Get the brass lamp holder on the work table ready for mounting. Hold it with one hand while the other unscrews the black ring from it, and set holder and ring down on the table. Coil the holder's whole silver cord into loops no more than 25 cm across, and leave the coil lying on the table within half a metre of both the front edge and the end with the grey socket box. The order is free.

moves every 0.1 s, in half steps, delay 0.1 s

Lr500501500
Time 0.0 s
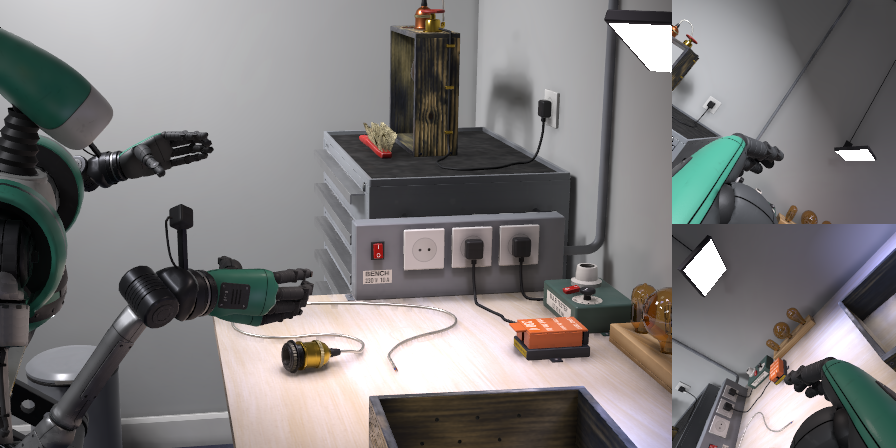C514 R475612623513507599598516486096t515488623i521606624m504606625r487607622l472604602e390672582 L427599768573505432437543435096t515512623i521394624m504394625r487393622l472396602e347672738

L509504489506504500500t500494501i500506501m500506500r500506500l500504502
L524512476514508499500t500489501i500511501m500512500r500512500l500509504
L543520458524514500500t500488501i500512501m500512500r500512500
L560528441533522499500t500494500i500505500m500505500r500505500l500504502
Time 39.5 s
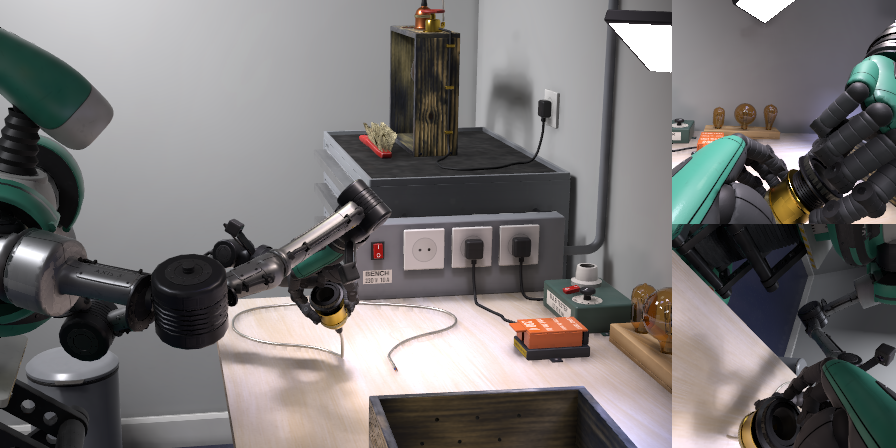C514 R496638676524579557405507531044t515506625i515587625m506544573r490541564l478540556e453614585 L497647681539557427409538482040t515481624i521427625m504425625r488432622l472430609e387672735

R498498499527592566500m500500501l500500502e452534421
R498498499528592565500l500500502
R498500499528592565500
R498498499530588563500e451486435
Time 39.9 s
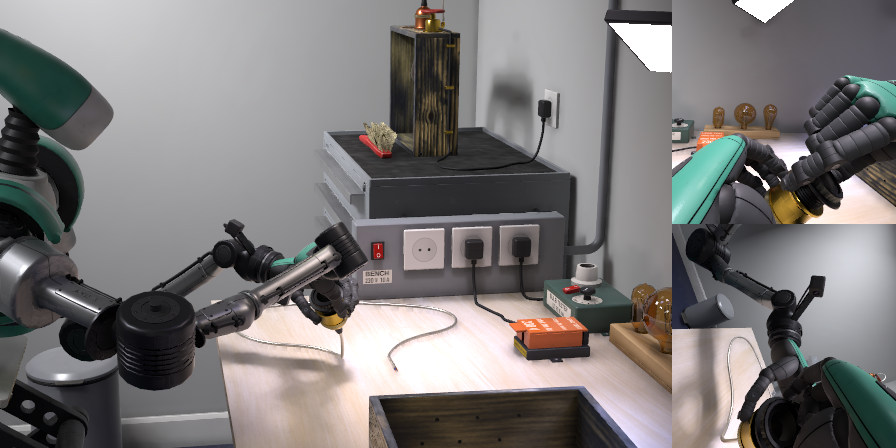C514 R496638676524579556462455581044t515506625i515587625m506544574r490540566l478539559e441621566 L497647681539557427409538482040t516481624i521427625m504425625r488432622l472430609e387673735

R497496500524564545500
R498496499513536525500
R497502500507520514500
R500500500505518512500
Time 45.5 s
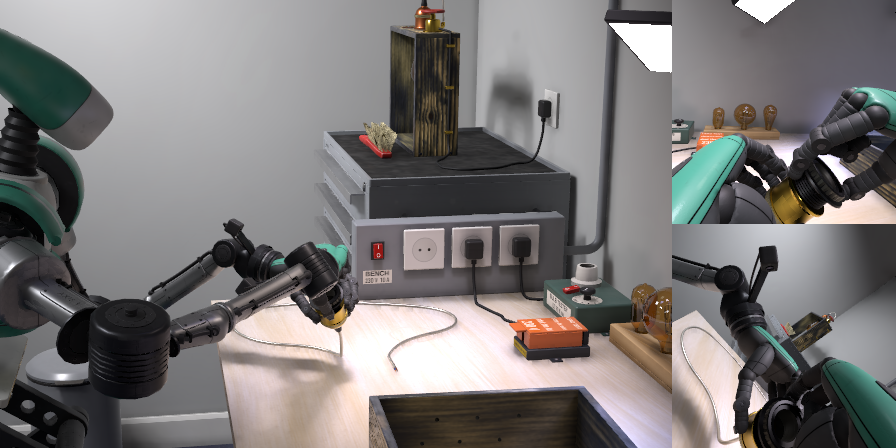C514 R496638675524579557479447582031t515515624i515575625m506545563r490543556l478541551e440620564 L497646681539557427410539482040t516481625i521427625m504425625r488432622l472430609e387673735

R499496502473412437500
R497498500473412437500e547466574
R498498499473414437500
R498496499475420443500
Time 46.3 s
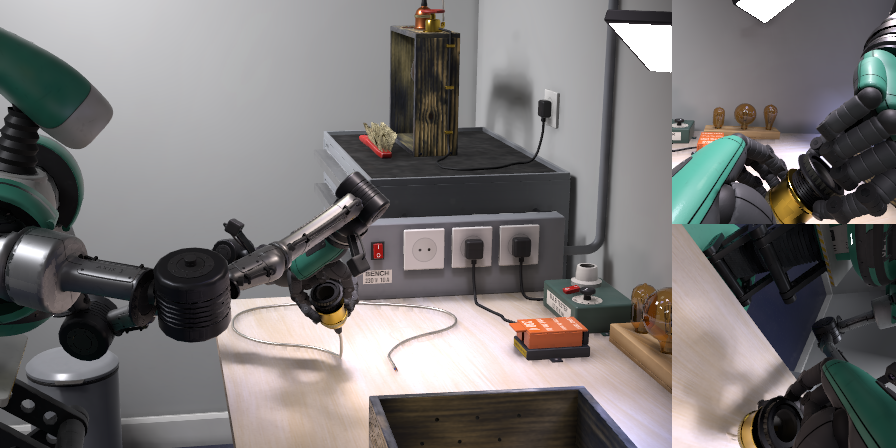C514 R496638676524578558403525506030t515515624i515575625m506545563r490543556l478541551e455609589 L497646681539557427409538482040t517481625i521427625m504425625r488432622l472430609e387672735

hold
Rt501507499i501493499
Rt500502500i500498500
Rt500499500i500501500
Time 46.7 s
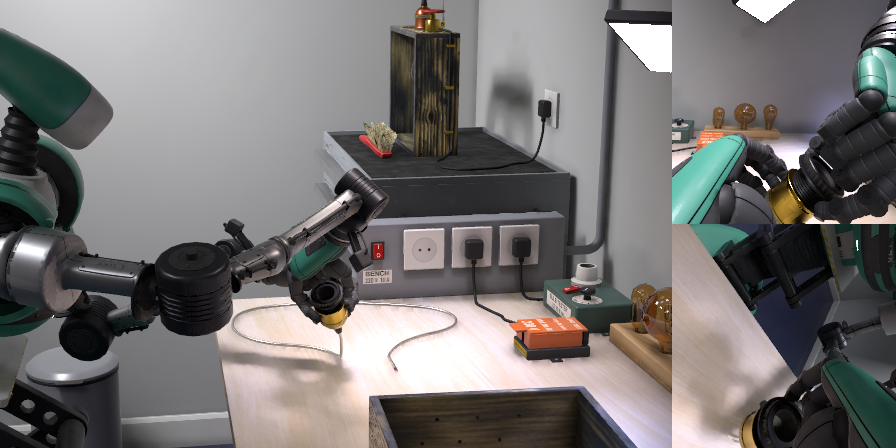C514 R496638675524579557403526505031t515514624i515575625m506545563r490543556l478541551e455609589 L497646681539557427409538482040t516481625i521427625m504425625r488432622l472430609e387672735

Rt500499500i500501500
Rt500498500i500501500
Rt500498500i500502500
Rt500494500i500508500m500499503r500499502l500499502
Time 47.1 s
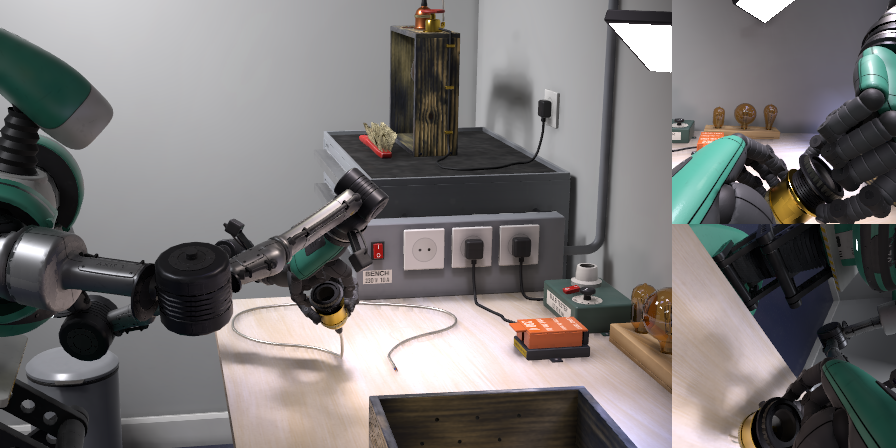C514 R496638675524579557403526505035t515512624i515578625m506545563r490543556l478541551e455609589 L497647681539557427409538482040t516481625i521427625m504425625r488432622l472430609e387672735

Rt500494500i500510500m500500506r500496504l501497503
Rt500496500i500508500m500500506r500499505l500498505
Rt500499500i500503500m500500506r500499503
R500500500503510508500i500499500m500499505r500501504l500500502
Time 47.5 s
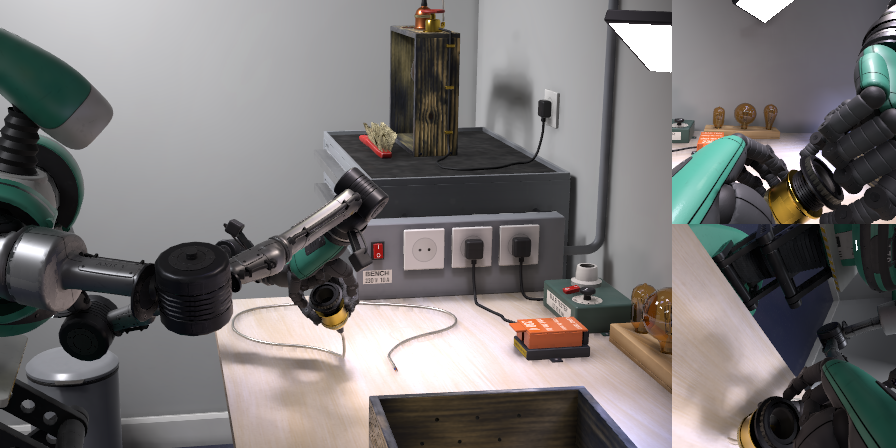C514 R496637675524579557403526505045t515506624i515588625m506544569r490541560l478539555e455609589 L497647681539557427409538482040t514481624i521427625m504424625r488432622l472430609e387672735

R500500500515544532500m500499504l501500502
R498500499523576555500r500501503
R500500497527590563500r500500502l501500502e464542429
R500498497528592565500m500500501l500500502
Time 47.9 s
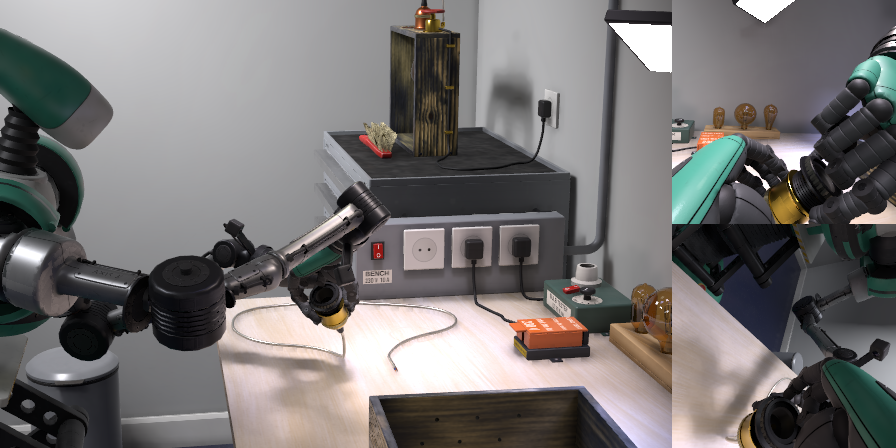C514 R496638676524579557407503535044t515506624i515587625m506543573r490542563l479539557e453614584 L497647681539557427409538482040t514481624i521427625m504424625r488432622l472430609e387672735

R498498499528592565500r500499501
R498500499530590566500r500499501e447518421
R498498499528590565500
R498498499526582558500r500499501 Lt503480496i500513498
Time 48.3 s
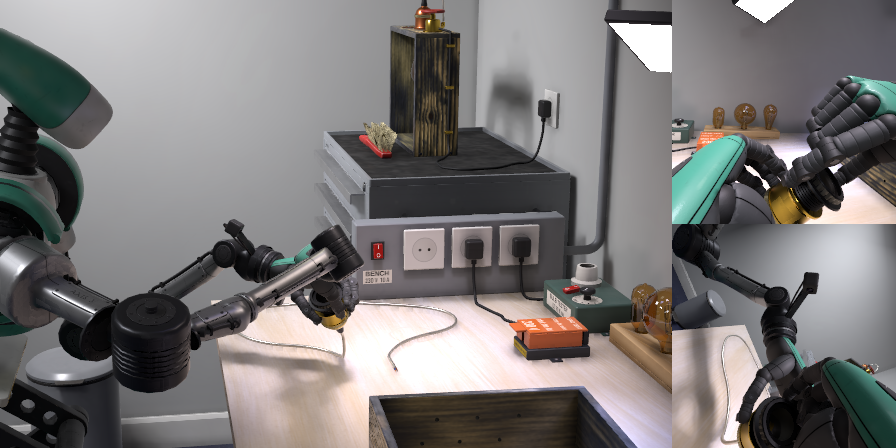C514 R496638675524579556468452582044t515507624i515587625m506543574r490541565l478539559e440619564 L497647681539557427409538482040t514481624i521427625m504424625r488432622l472430609e387673735

R496496499519556538500
R497498500511530521500
R499500502507518514500
R499500502505516512500
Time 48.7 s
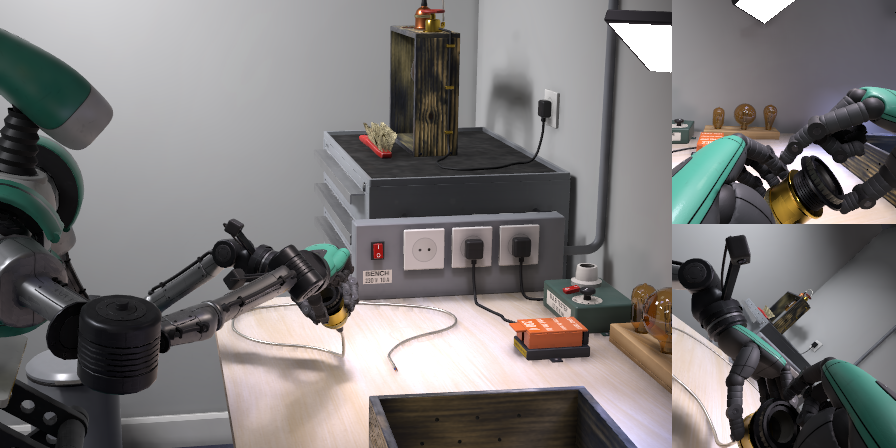C514 R496637675524579557512440579044t515507624i515587625m506543574r490540566l478539559e436616559 L497646681539557427410539482040t514481625i521427626m504424625r488432622l472430609e387673735

R498498499505518512500e497468492
R498498499505518510500
R499498502505516510500 Lt504480495
R500500500505518512500
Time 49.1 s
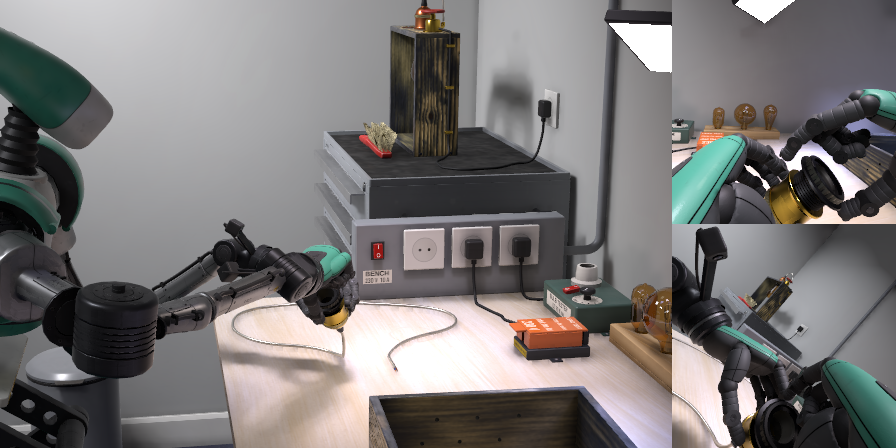C514 R496637675524579557525438574044t515507624i515587625m506543574r490540566l478539559e436611558 L497646681539557427410539482040t514481625i521427626m504424625r488432622l472430609e387672735

R500500500505516512500
R497498500505514512500
R496500502505520515500
R500500497507532522500
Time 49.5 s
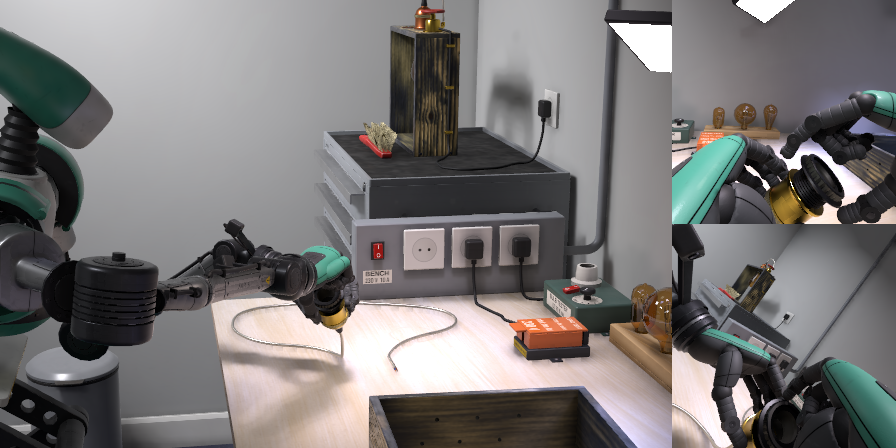C514 R495637675523579557539438569044t515507624i515587625m506543574r490540566l478539559e436604557 L497647681539557427410538482040t516481624i521427626m504424625r488432622l472430609e387672735

R504498495512540526500
R504496498513540528500e495548506
R502498501512542529500
R499498502515558540500
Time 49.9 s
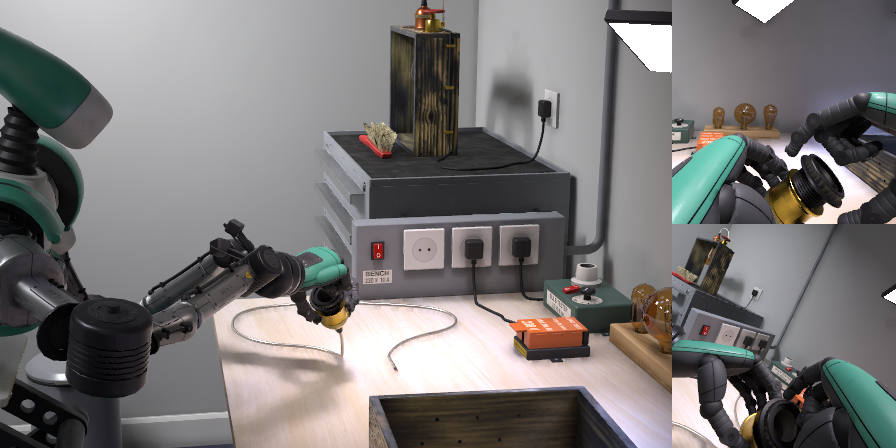C514 R495637675523579557565444551044t515507624i515587625m506543574r490540566l478539559e434618557 L497647681539557427409538482040t516481624i521427626m504424625r488432622l472430609e387672735

R499500502523578555500
R500498500528588562500
R500498500525588562500
R497500500515562543500
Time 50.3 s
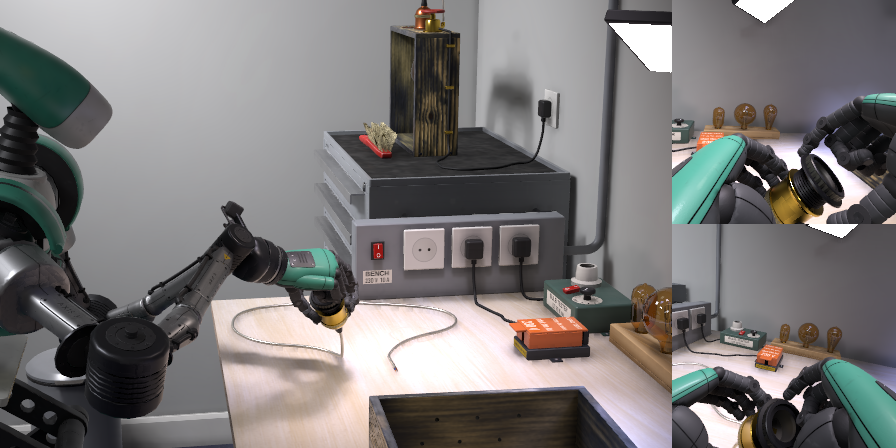C514 R496637675524578558596471500044t515507624i515587625m506543574r490540566l478539559e439627566 L497647681539557427409538482040t516481624i521427626m504424625r488432622l472430609e387672735

R496500502504526520500
Re509494508
R499500502
hold
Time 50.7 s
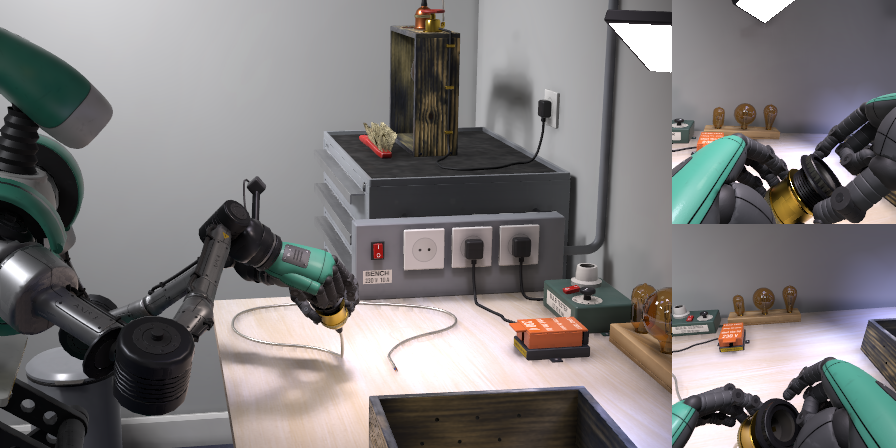C514 R496637675524579557596491472044t515507624i515587625m506543574r490540566l478539559e444629574 L497647681539557427409538482040t516481624i521427626m504424625r488432622l472430609e387672735

Rt500502500i500498500
Rt500508500i500492500
Rt500512500i500488500
Rt500511500i500489500
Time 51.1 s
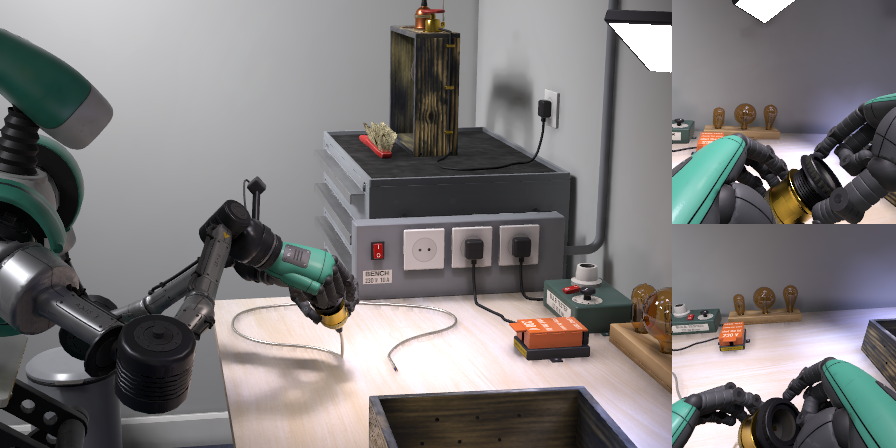C514 R496637675524579557596491472040t515509624i515584625m506543574r490540566l478539559e444629574 L497647681539557427410538482040t516481624i521427626m504424625r488432622l472430609e387672735

Rt500501500i500498500m500500499r500500499
Rt500505499i501494499m500500497r500500498l500501498
R498500499501498498500t500509499i501491499r500500497l501500497
R500500500496482486500m500500497r500500497l501501497
R500498500488462471500t501512499i501487499m500500497r500500497l501501498
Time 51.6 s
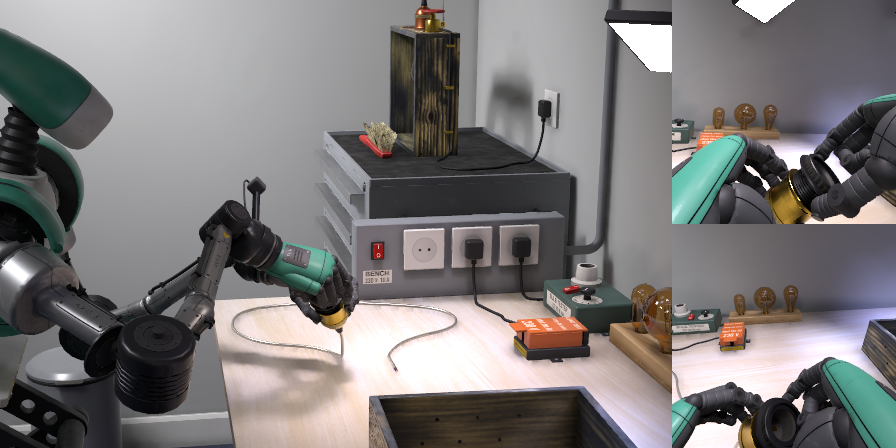C514 R496637675524578557596490474032t515515624i515579625m506543572r490540564l479539557e443629573 L497646681539557427410539482040t516481624i521427626m504424625r488432622l472430609e387672735

R498498499482440457500m500500497r500500497l501501498
R498498499477422445500t501512499m500500497r500500497l500500498e457470430 Lt501480496i499514497
R497500500475416441500m500500497r500500497l500500498
R497500500476418442500
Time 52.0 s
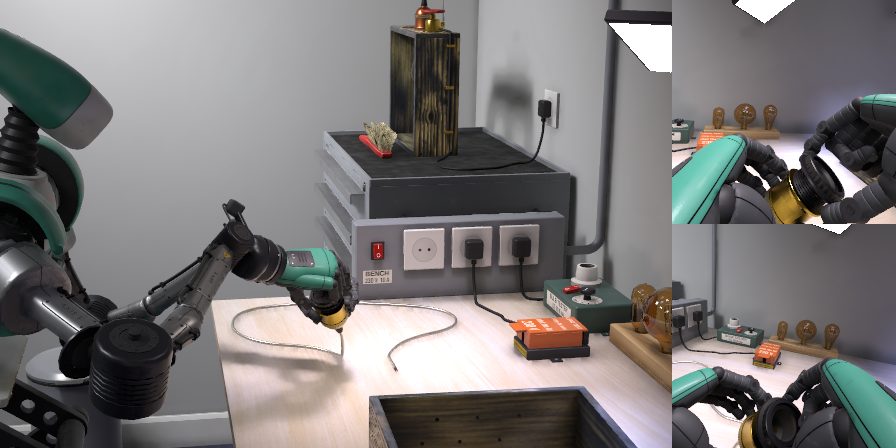C514 R496637675523579556591462515031t515515624i515577626m506543568r490540561l479540555e437626563 L497647681539557427410539482040t516481624i521427626m504424625r488432622l472430609e387672735

R498498499484434454500m500500497r500501497l500501498
R500494497491460471500
R501496498496478483500e501464493
R500496500498482487500m500501498r499501499l500501499
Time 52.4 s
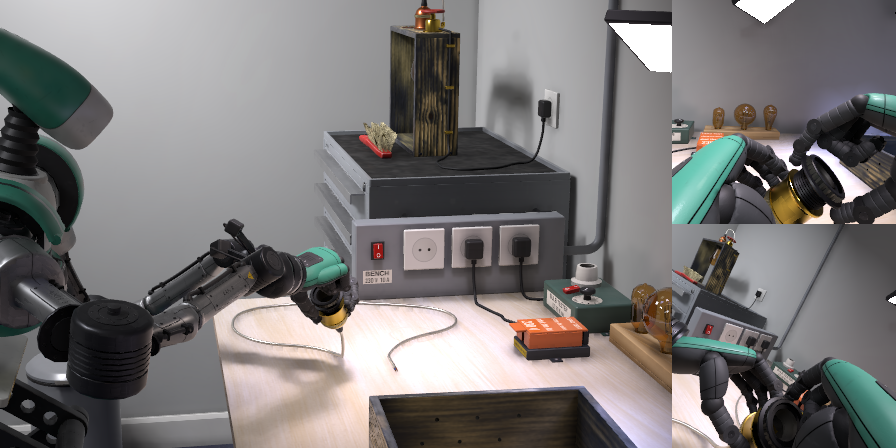C514 R495638675524579556556441559030t515515624i515577626m507543565r490541557l479541552e434615557 L497646681539557427410539482040t515481624i521427626m504424625r488432622l472430609e387672735

R498496499495482488500
R497498500495482488500
R498496499496482489500m500501499r500502499e506462502
R501498498496484489500
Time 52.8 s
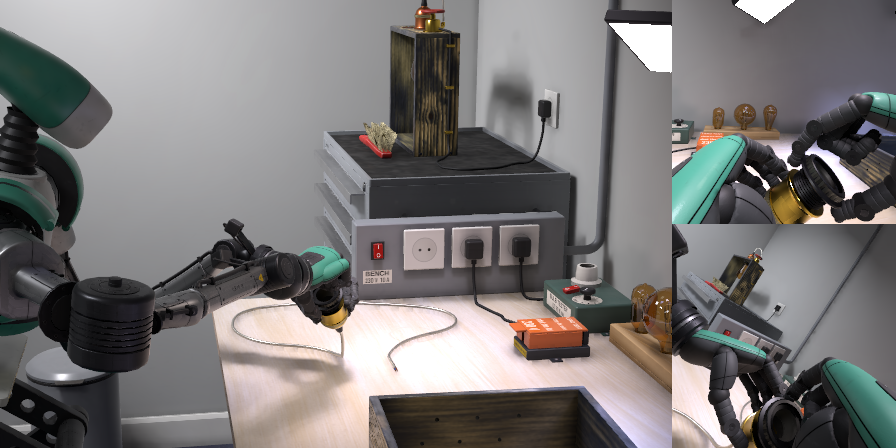C514 R495638675523579557542439567030t515515624i515577626m506544563r490541557l478542551e436607557 L497646681539557427410539482040t515481624i521427626m504425625r488432622l472430609e387672735

R501498498495486488500e505488504
R497496500495484488500e502510501
R497496500493480486500
R500498500491468476500
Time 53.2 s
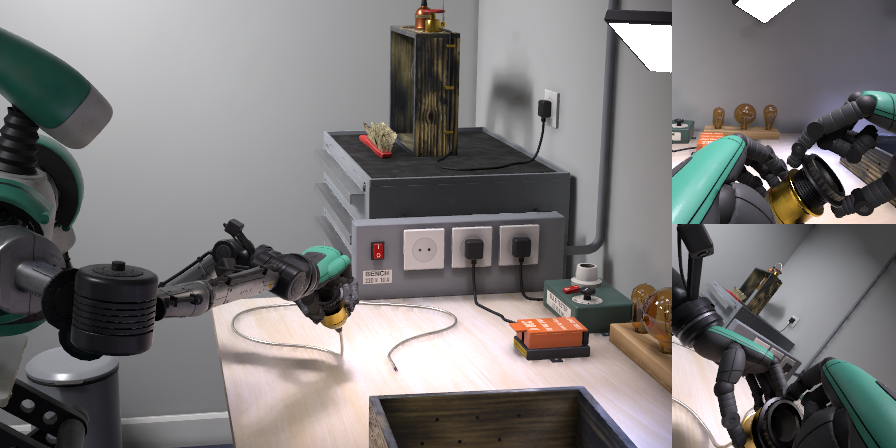C514 R496638675524579557531439573031t515515624i515577626m506545562r490543556l478542551e436606557 L497646681539557427410539482040t516481624i521427626m504425625r488432622l472430609e387672735

R500498500487454467500
R498498499486446461500
R498496499483436453500
R500498500477424445500
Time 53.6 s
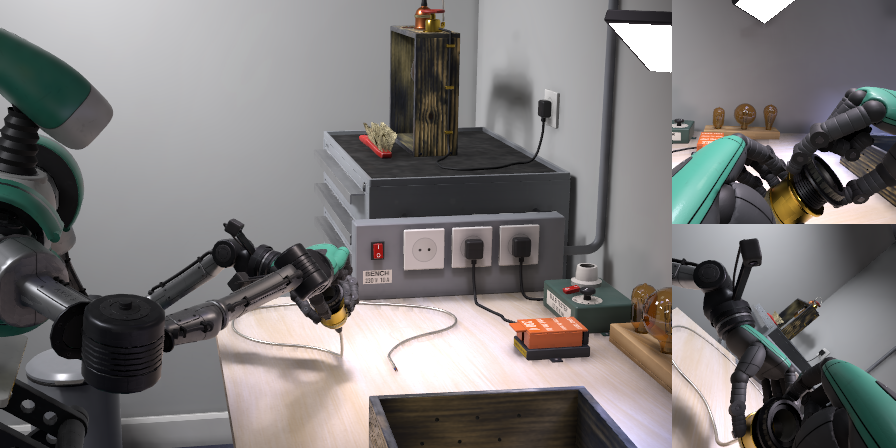C514 R496638675524579557487445582031t515515624i515577626m506545562r490543556l478542551e439620564 L497646681539557427410538482040t516481624i521427626m504425625r488432622l472430609e387672735

R499498502475414441500e550494568
R499498502475412438500
R497498500473412437500
R498496499473412437500e541458571
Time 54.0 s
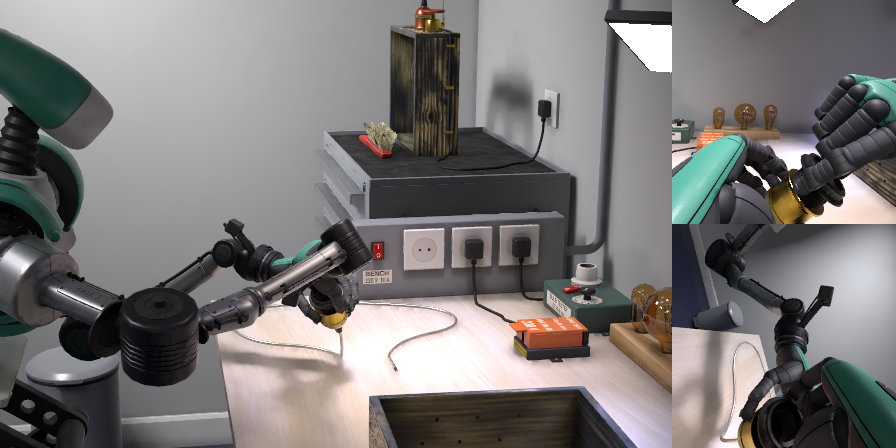C514 R496637675524578558429474565031t515515624i515576626m506545562r490543556l478542551e447619575 L497646681539557427410538482040t516481624i521427626m504425625r488432622l472430609e387672735

R498496499474420442500
R500498500477432450500
R500498500484456467500
R498498499492482485500
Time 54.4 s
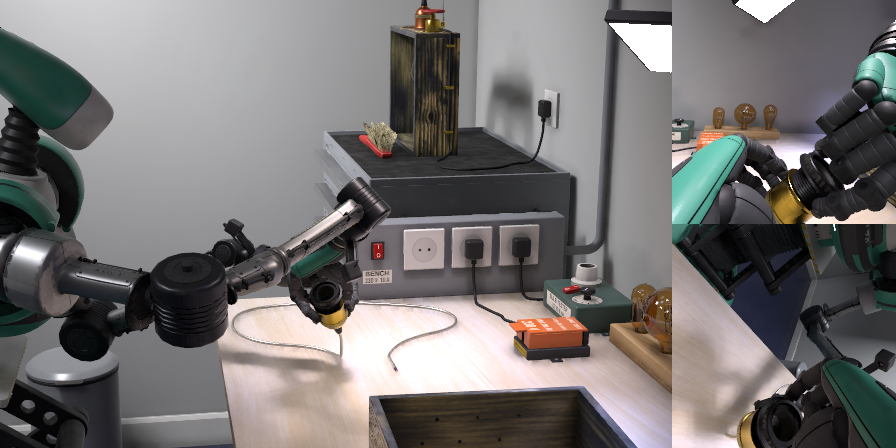C514 R496637675524578558403519514031t516515624i515576626m506545562r490543556l478542551e454611588 L497646681539557427409538482040t517481624i521427626m504425625r488432622l472430609e387673735

hold
hold
Rt500511499i500491499
Rt500505500i500496500
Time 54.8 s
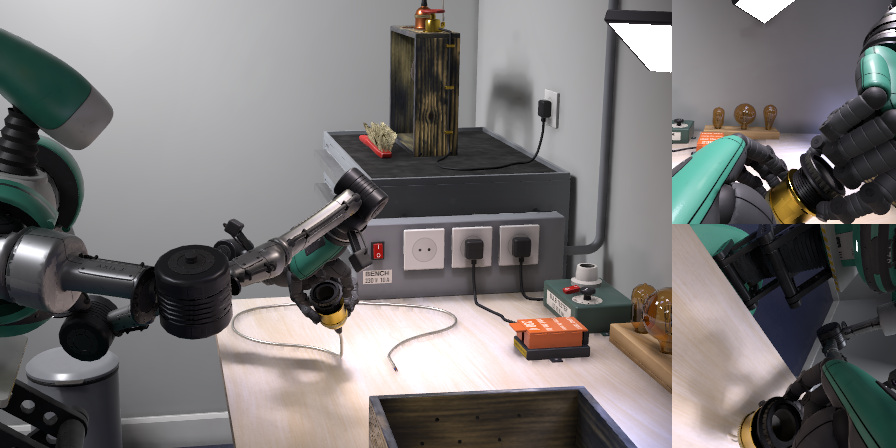C514 R496637675524578557404526505031t516515624i515576626m506545562r490543556l478542551e455610589 L497646681539557427410538482040t516481624i521427626m504425625r488432622l472430609e387673735

Rt500499500i501500500
Rt500499500i500501500
Rt500499500i500501500
Rt500499500i500502500 Lt500480496
Rt500497500i500504500
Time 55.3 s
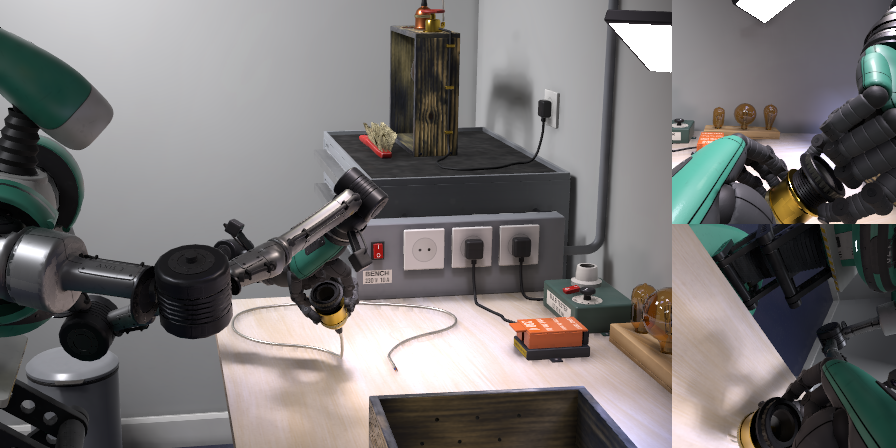C514 R496637675524578557404526506035t516512625i515579626m506545562r490543556l478542551e455610589 L497647681539557427409538482040t516481624i521427626m504425625r488432622l472430609e387672735

Rt500492500i500509500m500499505r500498504l501498502
Rt500494500m500498507r500499504l500499502
Rt500497500i500504500m500499508r500498507l500498505
Rm500500506
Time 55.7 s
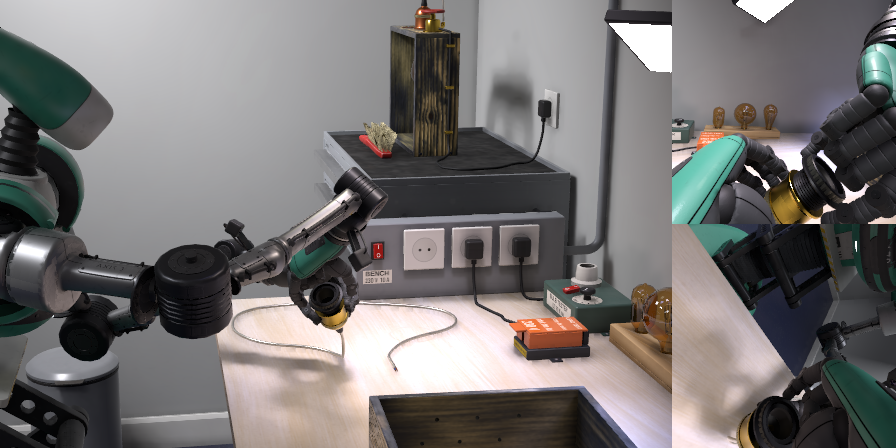C514 R496637675524578557404526506044t516506625i515587626m506543568r490541559l478541553e455610589 L497647681539557427409538482040t514481624i521427626m504425625r488432622l472430609e387673735

R500500500507526519500t499501500m500500505r500500503
R500500500518564546500r500500502l500500502e482528457
R500500497525586562500r500500502
R498498496528590565500l501500502
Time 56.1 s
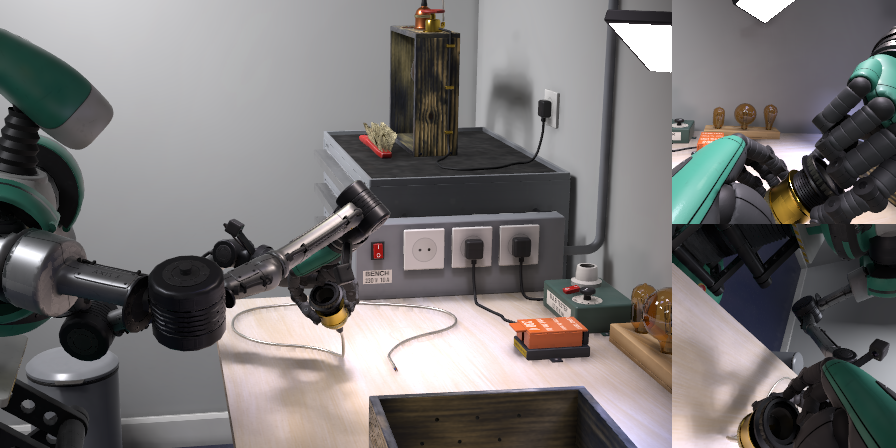C514 R496637675525579557407503536044t515507625i515587626m506543574r490541564l478539557e453613585 L497647681539557427409538482040t514481624i521427626m504425625r488432622l472430609e387672735

R498498499528590565500r500500502e452534421
R498498499528590565500
R498500499530592566500l500500501 Lt503480496
R497498500528592565500e449490431
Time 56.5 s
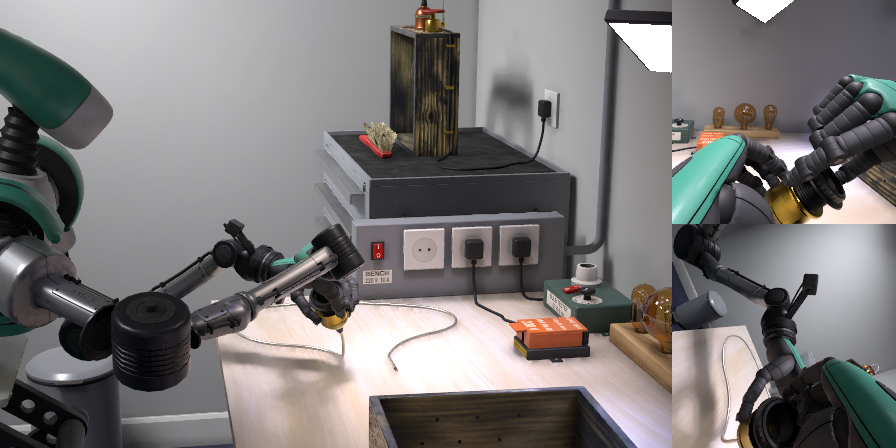C514 R496637675524579556458456580043t515507625i515587626m506543574r490541566l479539559e444620570 L497647681539557427409538482040t514481624i521427626m504425625r488432622l472430609e387672735

R497498500523570550500
R497496500516540527500
R497498500508522515500
R499500502506516511500
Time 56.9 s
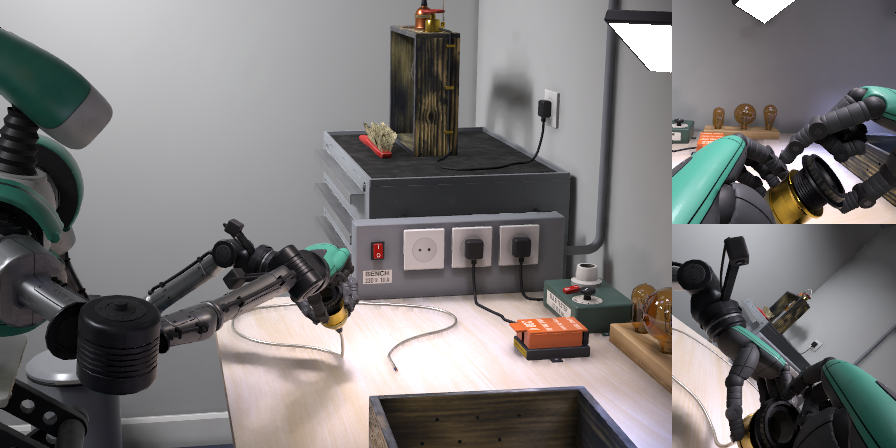C514 R495637675524579557513439579043t515507625i515587626m506543574r490541566l478539559e436616559 L497647681539557427409538482040t515481624i521427626m504425625r488432622l472430609e387672735

R500500500505516510500
R498498499504516511500
R500498500505518512500e501460496
R500500500505518512500
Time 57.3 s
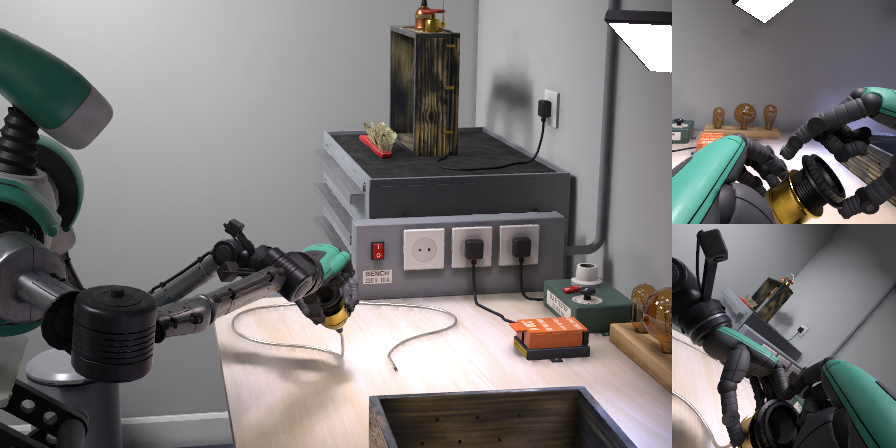C514 R496637675524579557525438575043t515507625i515587626m506543574r490541566l478539559e436613558 L497647681539557427409538482040t515481624i521427626m504425625r488432622l472430609e387672735

R500498500504518511500
R497498500505516512500
R497498500505516512500e497506497
R497502500507522517500
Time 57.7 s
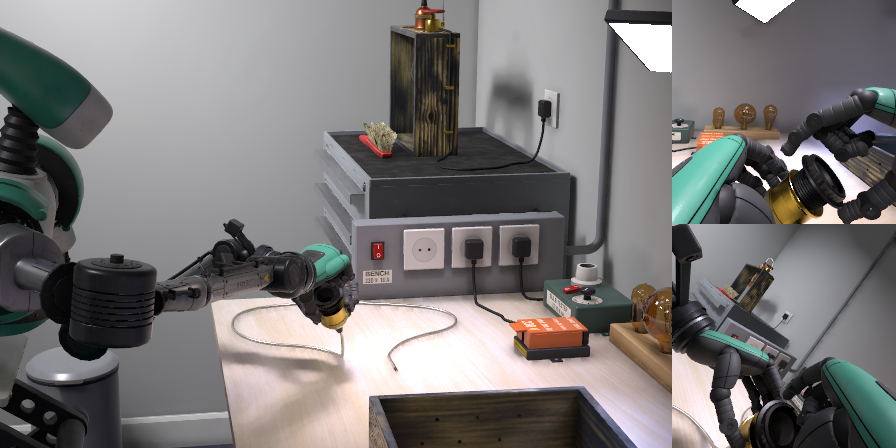C514 R495637675524579557541439568043t515507625i515587626m506543574r490541566l478539559e436605557 L497647681539557427409538482040t515481624i521427626m504425625r488432622l472430609e387672735

R501498498508528521500
R503498497509534524500
R501498498510534522500
R500498500510534522500
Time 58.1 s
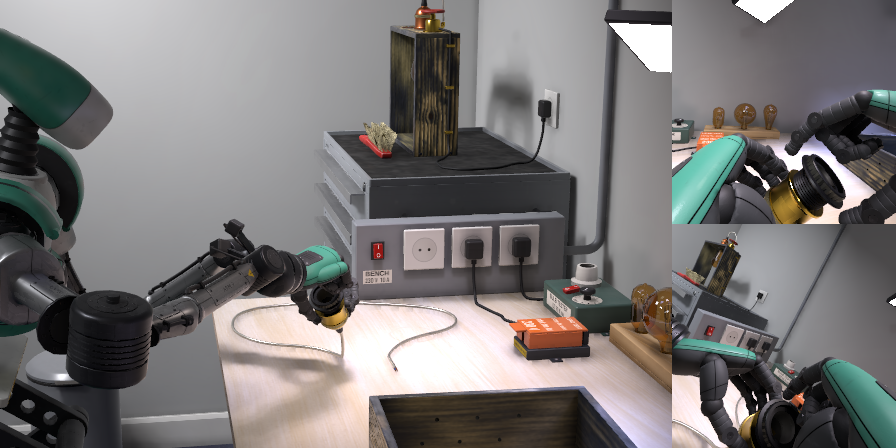C514 R495637675523579557562443554043t515507625i515587626m506543574r490541566l478539559e434614557 L497647681539557427409538482040t515481624i521427626m504425625r488432622l472430609e387672735

R500498500512542529500
R499498502518564546500e520532531
R499500502525582559500
R499498502527590563500 Lt504480496m499505499
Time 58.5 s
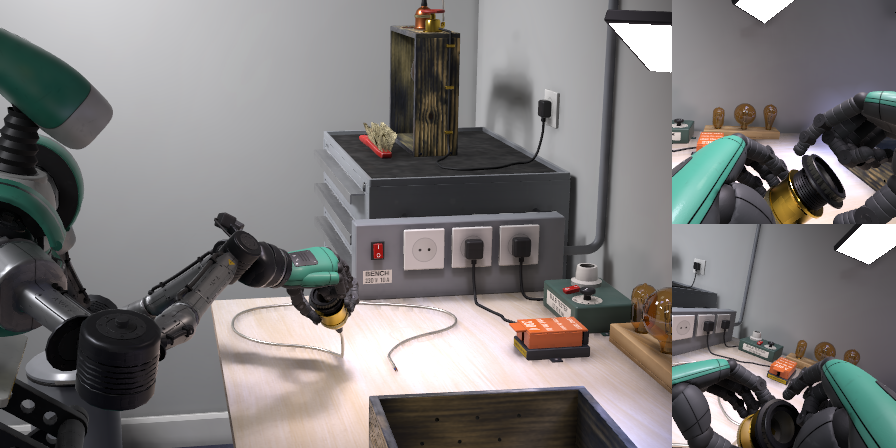C514 R496637675523579557590460518043t515507625i515587626m506543574r490541566l479539559e436622560 L497646681539557427410538482040t515481624i521427626m504425625r488432622l472430609e387672735

R499500502522578554500e549516572
R499500502510544531500
hold
hold
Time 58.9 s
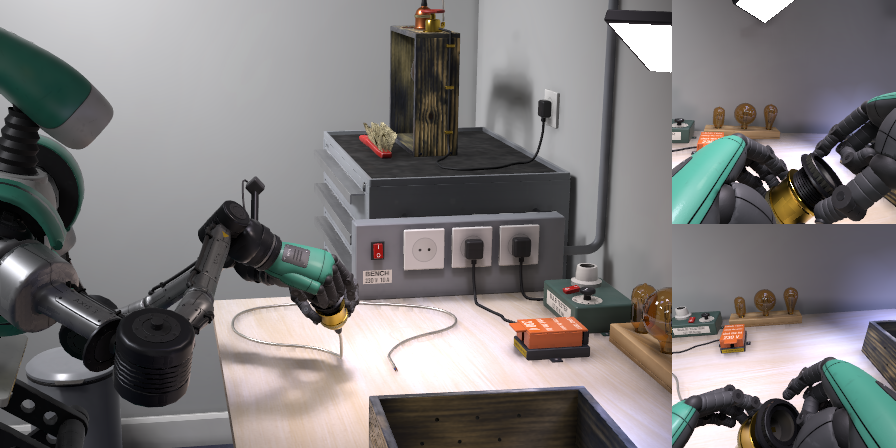C514 R496637675524578557596491472043t515507625i515587626m506543574r490541566l479539559e444626573 L497647681539557427409538482040t517481625i521427626m503425625r488432622l472430609e387672735

Lt501479495
Rt500502500i499498500
Rt500508500i499492500
Rt500510500i500490500
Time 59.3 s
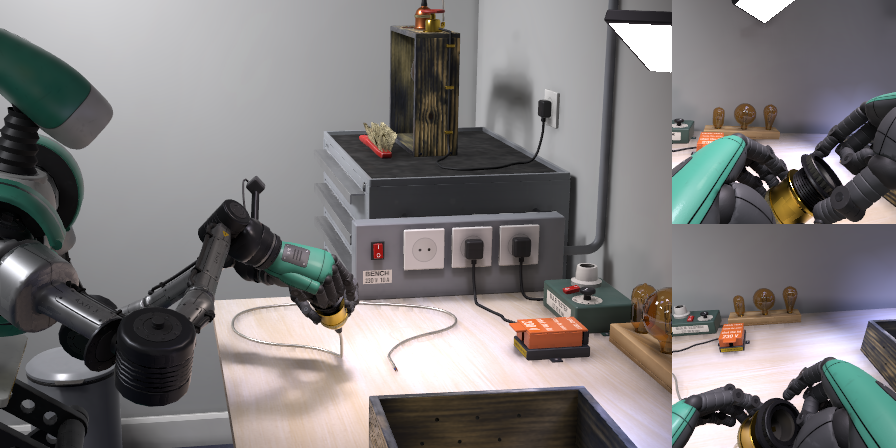C514 R496637675524579557596491472042t515508625i515586626m506543574r490541566l479539559e444626573 L497647681539557427410538482040t516481624i521427626m503425625r488432622l472430609e387672735

Rt500509500i500491500
Rt500498500i501500500
Rt501502499i501496499m500500499r500500498l500500499
Rt501507499i501491499m500500497r500500497l501500497
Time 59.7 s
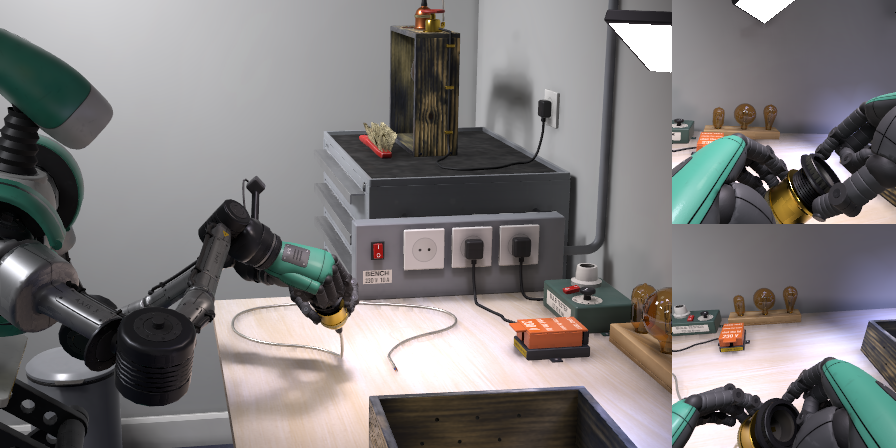C514 R496637675524579557596491472035t515512625i515581626m506543574r490541566l478539559e444626573 L497647681539557427410539482040t516481624i521427626m503425625r488432622l472430609e387672735

Rt501510499i501490499
R498498499498492496500t500513499i501488499m500500497r500500497l501501497
R498498499493472481500i501488499m500500497r500500497
R500498500485450463500m500500497r500500497l500500498
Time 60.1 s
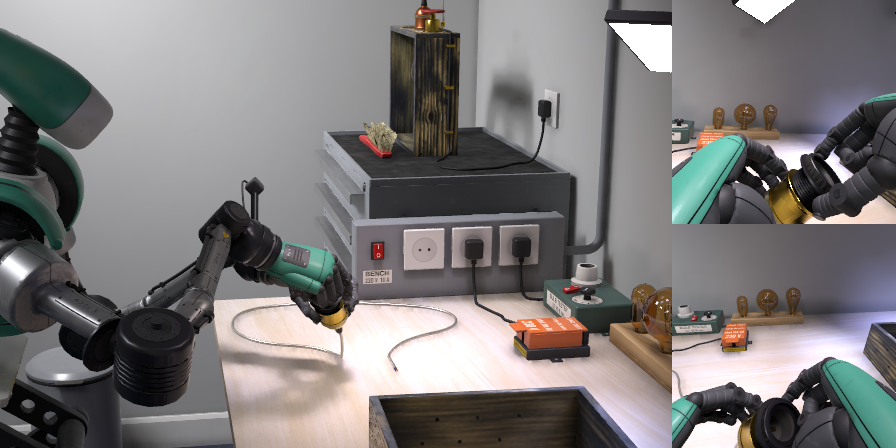C514 R495637675523579557597488477032t515515624i515579626m506543570r490541563l479540556e444626573 L497646681539557427410539482040t516481624i521427626m503425625r488432622l472430609e387672735

R498498499478428449500i501488498m500500497r500500497l500500498 Lt501480496i500514496m501505499
R498498499476418442500m500500497l500500498
R498500499478418440500m500500497r500501497l500501498e466458448
R497500500479424445500
